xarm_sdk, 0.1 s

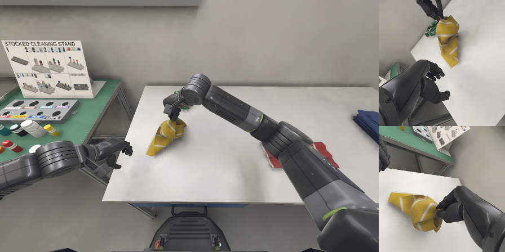R 506 73 945, 4 4 -100, 68 73 6, 0, tips 14 37 125, 21 50 126, 3 49 126, -12 47 122, -28 49 109. L 340 260 878, 2 -1 -100, -93 38 -2, 43, tips 15 -18 124, 21 -76 125, 4 -76 125, -12 -77 122, -28 -79 109. Base. Head 0 47. Camera 93 2 1373, 65 0 -76, 0 -100 0
right.set_servo_cartesian([506.2, 73.3, 944.8, 176.7, 0.3, 137.3])
right.set_gripper_position(0)
right.move_thumb(14.1, 37.0, 124.9)
right.move_index(21.1, 50.4, 125.7)
right.move_middle(3.5, 49.0, 126.2)
right.move_ring(-12.5, 46.8, 122.0)
right.move_little(-28.0, 48.9, 109.3)
left.set_servo_cartesian([339.9, 259.6, 878.1, -178.8, -0.2, -112.2])
left.set_gripper_position(384)
left.move_thumb(15.1, -17.6, 124.2)
left.move_index(21.2, -76.1, 125.3)
left.move_middle(4.0, -75.9, 125.1)
left.move_ring(-12.3, -76.7, 121.9)
left.move_little(-27.6, -78.9, 109.1)
base.move(0.0, 0.0, 0.0)
head.move(0.0, 47.0)

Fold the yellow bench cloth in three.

right.set_servo_cartesian([491.7, 45.1, 944.9, 177.1, 0.0, 132.3])
right.move_thumb(16.3, 48.3, 121.6)
right.move_index(20.9, 42.2, 123.2)
right.move_middle(4.0, 45.7, 124.3)
right.move_ring(-12.5, 47.5, 122.0)
right.move_little(-27.9, 49.7, 109.3)
left.set_servo_cartesian([339.7, 259.4, 878.0, -178.8, -0.2, -112.2])
left.move_thumb(15.3, -17.6, 124.2)
left.move_index(21.1, -75.5, 125.1)
left.move_middle(4.0, -76.1, 124.8)
left.move_ring(-12.3, -76.5, 121.8)
left.move_little(-27.7, -79.6, 109.0)
base.move(0.0, 0.1, 0.0)
